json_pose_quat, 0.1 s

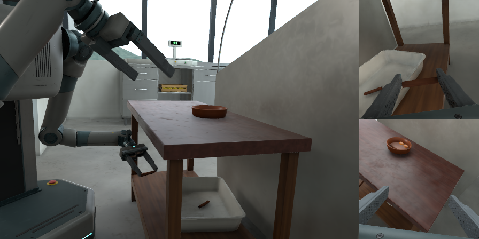R 615 0 622, 25 78 -57, 97 -24 9, 128. L 334 387 180, 85 -36 -38, -41 -91 -6, 73. Camera 1010 -559 625, -47 86 -17, 87 48 3
{"right": {"position": [0.615, 0.000, 0.622], "rotation": [0.252, -0.686, -0.562, -0.388], "gripper": 0.128}, "left": {"position": [0.334, 0.387, 0.180], "rotation": [0.093, 0.810, -0.191, 0.547], "gripper": 0.073}}

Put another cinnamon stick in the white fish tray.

{"right": {"rotation": [0.252, -0.685, -0.562, -0.388]}, "left": {"position": [0.386, 0.420, 0.147], "rotation": [0.075, 0.829, -0.163, 0.529], "gripper": 0.069}}
